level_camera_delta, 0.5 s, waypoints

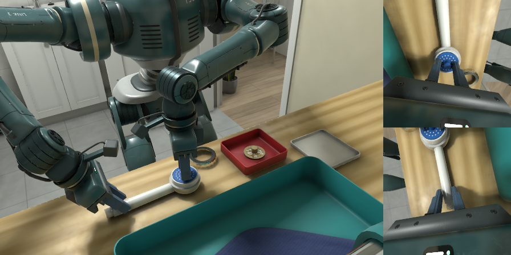R -172 482 447, 45 86 23, 46 0 -89, 24. L -39 459 517, 0 100 0, -17 0 98, 29. Base. Camera 511, -3 56 83, 100 5 0

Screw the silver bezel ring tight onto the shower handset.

R500500500500500500477 L500484502500500500543
